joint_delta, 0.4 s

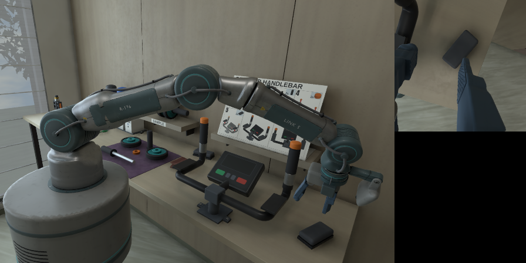R joints 84 63 50 21 62 105, 187 -760 146, 33 -8 -94, -32 -95 -3, 67. Torso joints 283. Base. Camera -511 -549 579, 91 26 -32, 29 -96 4

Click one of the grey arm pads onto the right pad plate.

R489517577503311696500 B500500500
